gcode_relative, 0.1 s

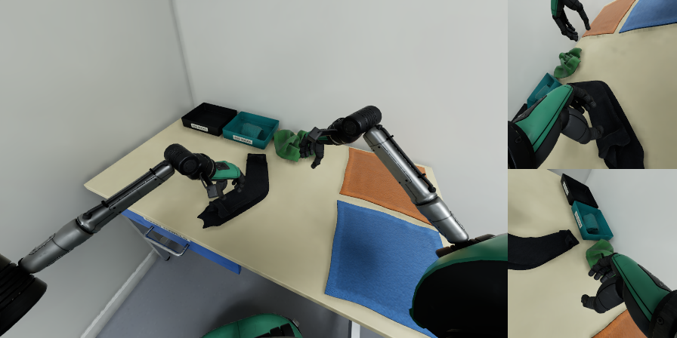R 507 -325 930, -1 0 -100, 100 8 -1, 41, tips 15 19 124, 21 75 126, 4 75 125, -13 75 122, -27 77 109. L 485 -56 865, 3 -1 -100, -40 92 -2, 40, tips 15 -19 124, 21 -74 125, 4 -74 125, -13 -75 122, -28 -77 109. Base. Head -15 40. Camera 122 -22 1332, 68 -20 -71, -26 -97 2

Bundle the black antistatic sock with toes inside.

T1 G91 G1 X0.0 Y0.0 Z0.0 A0.0 B0.0 C0.0 S40.4
T2 G91 G1 X0.7 Y-1.8 Z-5.7 A0.0 B0.1 C0.1 S40.3
